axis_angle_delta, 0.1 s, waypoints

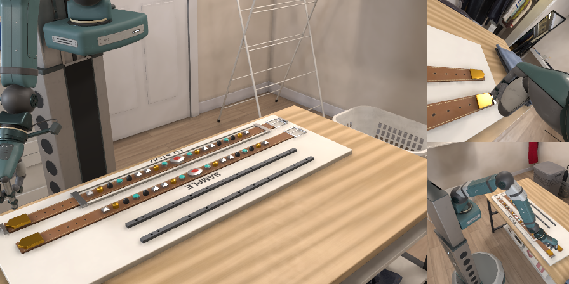R 352 -545 795, 7 -9 -99, 42 -90 11, 0, tips 21 44 81, 17 48 125, 6 43 75. Base. Camera 1165 -978 1382, -48 74 -47, 84 55 0

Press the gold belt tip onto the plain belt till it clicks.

position: -0.3 0.3 -2.1; rotation: -0.75 -0.63 -0.21 11.9; thumb: 0.0 0.0 -0.1; index: 0.0 0.0 0.0; middle: 0.0 0.0 0.1
base: 0.0 0.0 0.0
